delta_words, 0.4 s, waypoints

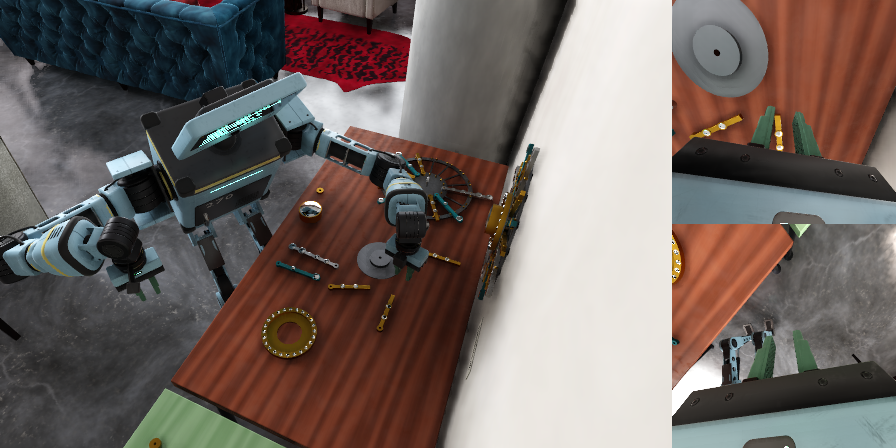R -471 922 603, 0 100 -1, -82 0 -57, 26. L 195 1037 743, 2 100 -1, 78 -2 -62, 26. Base. Camera 1120, 0 74 67, 100 0 0

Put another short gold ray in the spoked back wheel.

R right 0 tipaway 0 L left 50 down 14 near 83 ccw 14 tipleft 1
